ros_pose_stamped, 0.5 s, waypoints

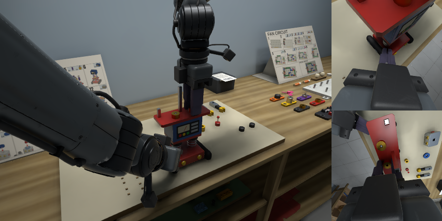R 221 4 182, 0 1 -100, 100 10 0, 27. L 179 80 66, 58 -48 -66, -64 -77 0, 3. Base. Camera -219 195 430, 85 -23 -47, -28 -96 -4
right_pose: {position: {x: 0.2205, y: 0.0041, z: 0.1823}, orientation: {x: -0.672, y: -0.740, z: -0.003, w: 0.001}}
right_gripper: {position: 0.0266}
left_pose: {position: {x: 0.1790, y: 0.0803, z: 0.0664}, orientation: {x: 0.858, y: -0.308, z: 0.387, w: 0.141}}
left_gripper: {position: 0.0028}
base: {forward: 0.0000, left: 0.0000, turn_left: 0.000}

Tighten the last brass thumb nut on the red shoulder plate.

right_pose: {position: {x: 0.2209, y: 0.0036, z: 0.1826}, orientation: {x: -0.792, y: -0.610, z: -0.001, w: 0.001}}
right_gripper: {position: 0.0136}
left_pose: {position: {x: 0.1769, y: 0.0810, z: 0.0615}, orientation: {x: 0.860, y: -0.309, z: 0.381, w: 0.139}}
left_gripper: {position: 0.0064}
base: {forward: 0.0000, left: -0.0001, turn_left: 0.000}
